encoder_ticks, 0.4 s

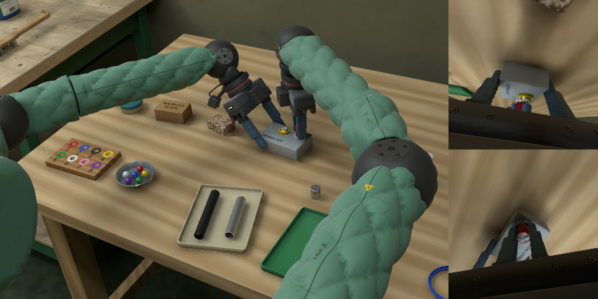R joints 91 0 -96 52 95 -85 -85, 965 158 54, 0 0 -100, -70 -72 0, 19. L joints 80 41 -84 72 117 -70 -68, 955 230 26, -1 -61 -79, 100 -2 0, 70. Torso joints 529. Camera -44 -472 900, 61 52 -60, 58 -81 -11
3089,2053,950,2636,3128,1076,1083,19,2962,2518,1093,2863,3384,1249,1272,70,529

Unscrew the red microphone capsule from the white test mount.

3086,2056,959,2639,3123,1074,492,13,2962,2517,1092,2863,3383,1249,1272,60,530
